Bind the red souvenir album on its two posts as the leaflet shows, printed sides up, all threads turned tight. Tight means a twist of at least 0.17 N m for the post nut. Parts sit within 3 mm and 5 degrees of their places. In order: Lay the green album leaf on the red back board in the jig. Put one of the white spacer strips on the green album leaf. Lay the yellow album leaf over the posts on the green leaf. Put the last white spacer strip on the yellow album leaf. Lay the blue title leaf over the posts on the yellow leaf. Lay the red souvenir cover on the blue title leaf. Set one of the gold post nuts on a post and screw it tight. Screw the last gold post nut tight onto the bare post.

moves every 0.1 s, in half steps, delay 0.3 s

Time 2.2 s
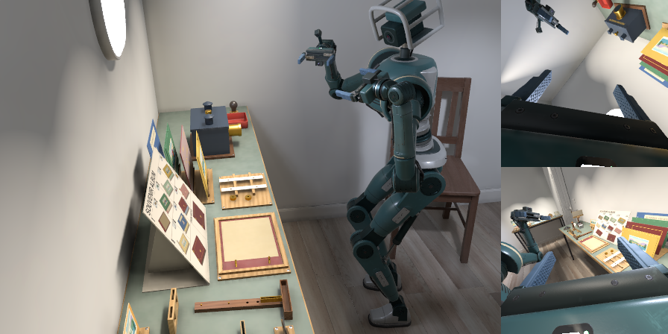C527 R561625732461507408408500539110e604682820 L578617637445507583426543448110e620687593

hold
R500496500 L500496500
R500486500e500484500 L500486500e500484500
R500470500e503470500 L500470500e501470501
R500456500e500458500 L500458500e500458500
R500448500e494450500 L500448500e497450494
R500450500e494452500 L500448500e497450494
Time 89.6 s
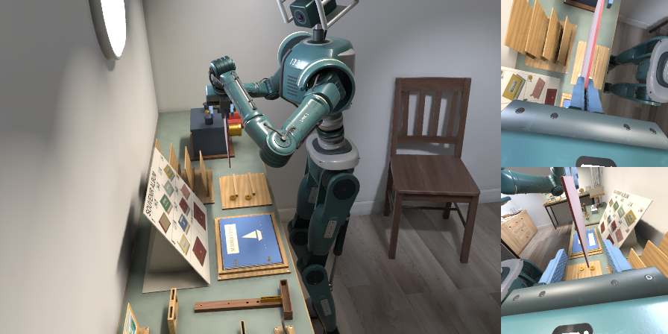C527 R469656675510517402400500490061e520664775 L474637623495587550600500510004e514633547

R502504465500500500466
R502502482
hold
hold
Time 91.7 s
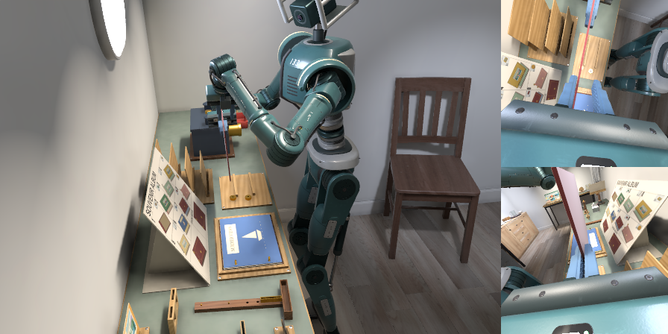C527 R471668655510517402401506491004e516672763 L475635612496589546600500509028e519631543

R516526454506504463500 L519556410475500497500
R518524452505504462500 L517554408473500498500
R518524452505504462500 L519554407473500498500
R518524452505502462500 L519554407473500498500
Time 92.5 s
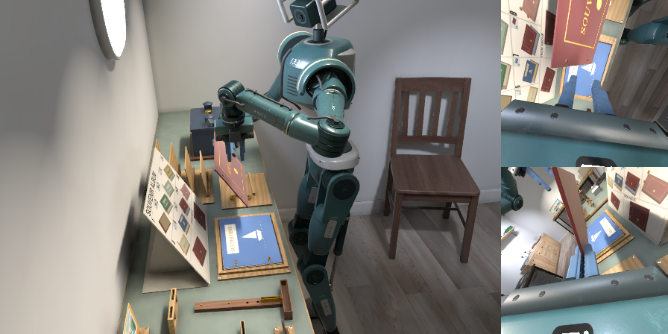C527 R478681635516520404418557498004e512677750 L483656572499599512600500509028e547620532

R516524454506502463500 L511552442479498498500
R518524452506502463500 L506552461484500498500
R518524452505504462500 L502554476487500498500
R519524454505504462500 L502554484487500498500
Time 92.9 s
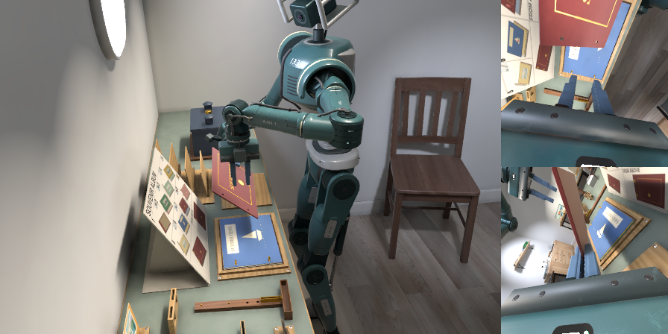C527 R482687624519521404437577504004e511679742 L487667555501600493599500510028e556615531

R518524455506504463500 L502554490489500500500
R516524454506504463500 L500552489489500500500
R515524452506504463500 L500552489489500500500
R518526452505502465500 L500554489489500500500
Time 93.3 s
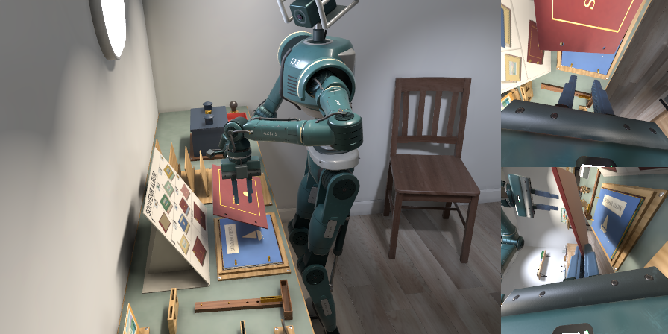C527 R486692614523520405461592509004e510681733 L488679550502599483600499510028e556616531

R515526455503502469500 L502552487489500500500
R513526459503502475500 L502552490490500498500
R509524466502502482500 L502552490490500498500
R506520477500502492500 L502548490490500498500
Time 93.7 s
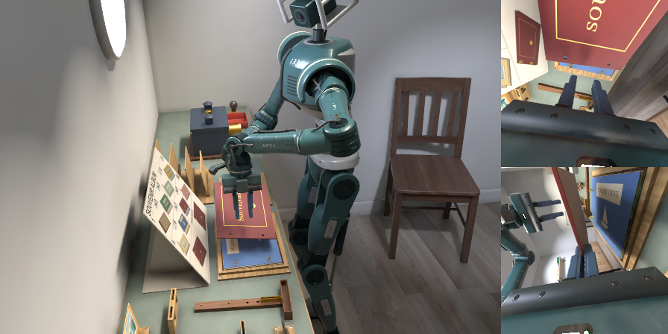C527 R489698604526518405487598515004e511682723 L488690547503597475600500510028e554620531

R503514489 L500538492492500500500
R501506496499500499500 L500526494494500500500
L500516497496500501500
L500508500
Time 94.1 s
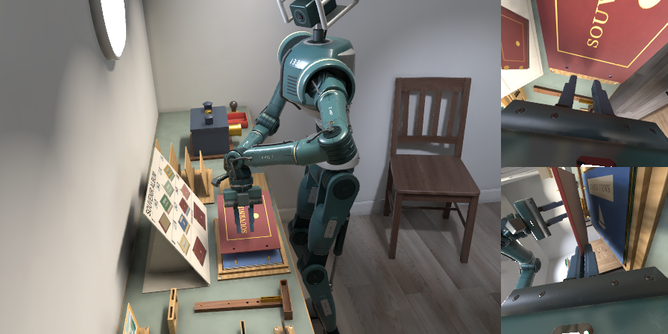C527 R491703597526517405498599517004e512682715 L488701545504595468600499510028e552626532

L500502500
hold
hold
hold
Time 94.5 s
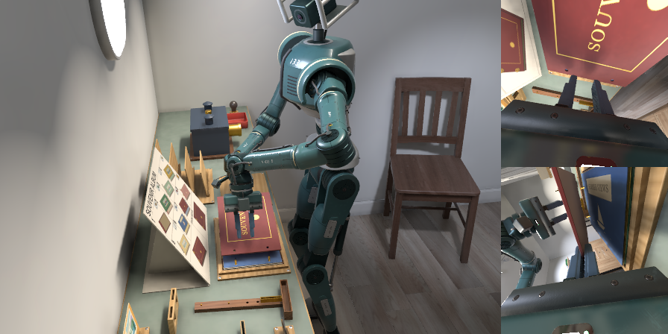C527 R491704597527517405499599517004e513682714 L488704544503594466600500510028e551628533

R500500494
R500500486
R500502477499498501500
R502504473
R502506476
R503506483499500501500
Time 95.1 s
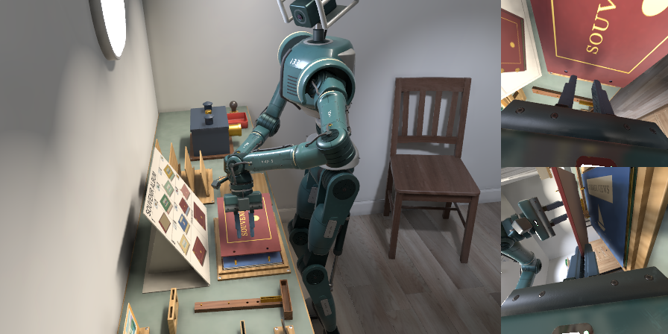C527 R491704595527517405499599517004e512682713 L488704544503594466600500510028e551628533

R500508492
R500510497
R500512500
R500514500
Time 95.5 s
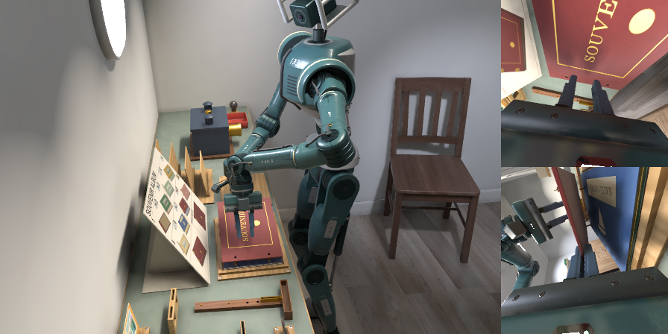C527 R492705591528517405497599517004e512681707 L488704544503594466600500510028e551628533

R500512500
R500510500
hold
hold
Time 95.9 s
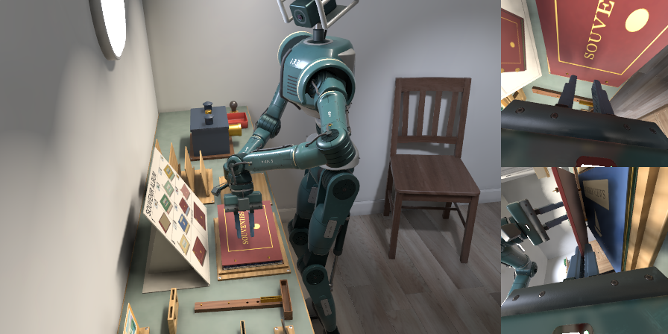C527 R491708591527517405497599517004e513681706 L488704544503594466600500510028e551628533

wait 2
R500498503500500500540 L500500500500500500512
R500498503500500500540
R500500500500500500540
R500500500500500500540
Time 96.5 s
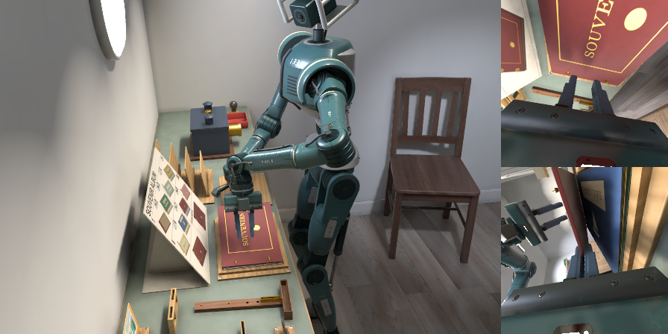C527 R491709591527517405497599517004e513681705 L488704544503594466600500510028e551628533

R500498500499500501535
hold
hold
hold
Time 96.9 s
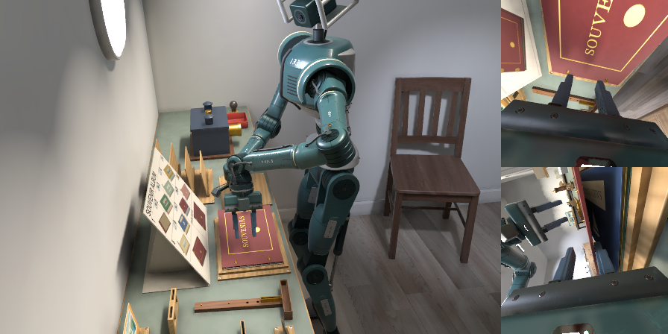C527 R491709591527517405497598517038e513681705 L488704544503594466600500510040e551628533

hold
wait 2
R500498503
R500496506
R500498506
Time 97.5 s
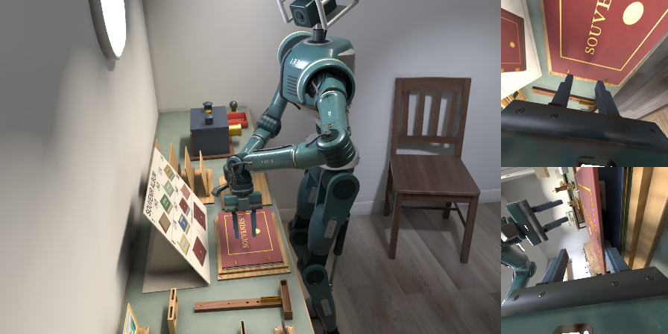C527 R491709591527517405497599516060e513681705 L488704544503594466600500510040e551628533

R498498507
R498498516
R498498524 L500500503500498500500
R497500531 L500498514501492501500
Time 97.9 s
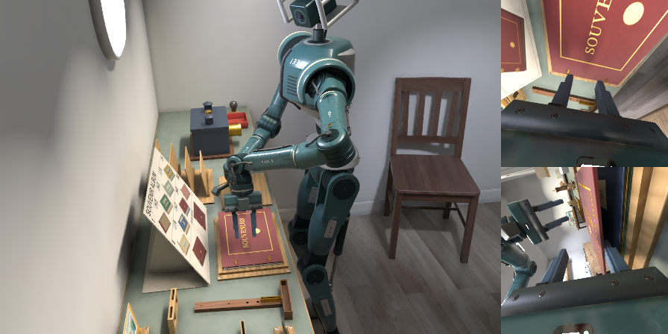C527 R491708592527517405497599516060e513681706 L488704544503594466600500510040e551628533

R495496538 L499494528503486503500
R495486547e505508545 L498492544504478504500
R495476558e505508557 L496490559504472504500
R493462568 L496490568506466506500
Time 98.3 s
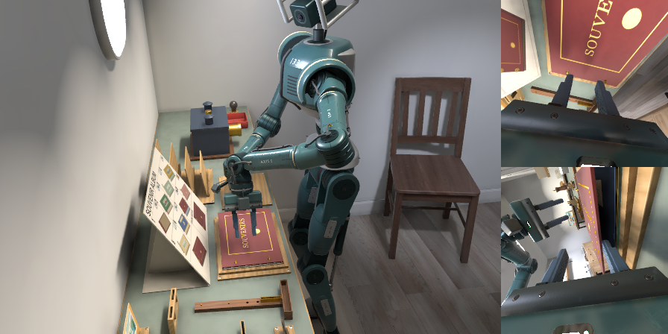C527 R491708597527517405497599517060e513682711 L488704546504594467599501514040e550628533

R492448575 L496490571506464506500
R490436582 L494494572506464506500
R490432585 L494500572506464506500
R490432588499498499500 L494506572506464506500
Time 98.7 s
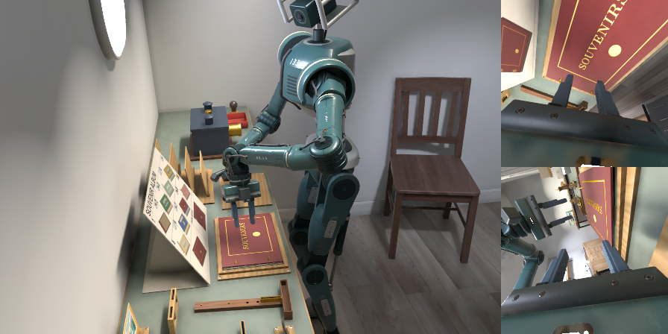C527 R489702610527517405497599517060e514683723 L487702559507596471594504535040e546633534

R488434586 L494508572507464507500
R488432586 L493510573505462509500
R488432586 L493510573504462507500
R488432586 L493512573506464506500
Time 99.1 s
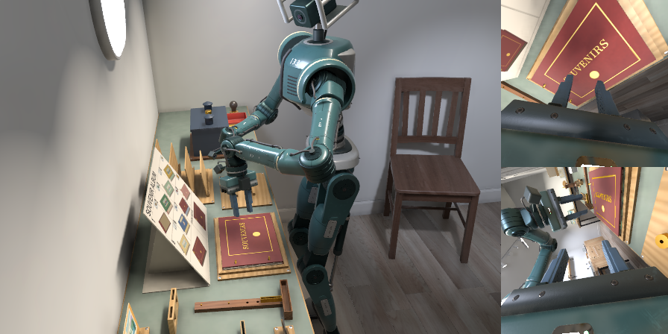C527 R487687629527517405497599517060e512680742 L486702575509597477581506559040e540642539

R488432586 L493512573507464507500
R490432585 L496512573507462507500
R493432582 L496510573507462507500e473526532
R501438571 L497512572506464506500e471518528
